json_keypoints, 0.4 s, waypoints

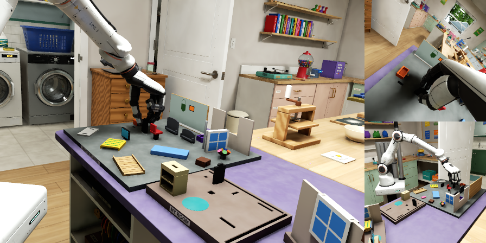R 353 641 67, 3 3 -100, 78 63 4, 22, tips 21 45 177, 34 88 178, 9 88 178, -14 57 94, -30 55 85. Base. Camera 473 -488 378, 2 97 -26, 100 1 10
{"arm": {"points": [348.7, 638.1, 186.7, 336.5, 628.2, 65.9, 368.9, 654.4, 67.7], "thumb": [21.1, 45.0, 176.8], "index": [33.9, 88.1, 178.1], "middle": [9.2, 88.0, 178.3], "ring": [-13.9, 57.3, 93.6], "little": [-29.9, 55.4, 84.9]}, "base": [0.0, 0.0, 0.000]}

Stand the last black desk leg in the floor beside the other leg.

{"arm": {"points": [347.9, 638.3, 183.8, 338.8, 630.2, 63.2, 365.4, 651.9, 64.6], "thumb": [21.2, 50.0, 176.8], "index": [33.9, 84.1, 178.1], "middle": [9.2, 83.0, 178.3], "ring": [-14.0, 57.4, 93.4], "little": [-29.9, 55.8, 84.4]}, "base": [0.1, -0.2, 0.000]}
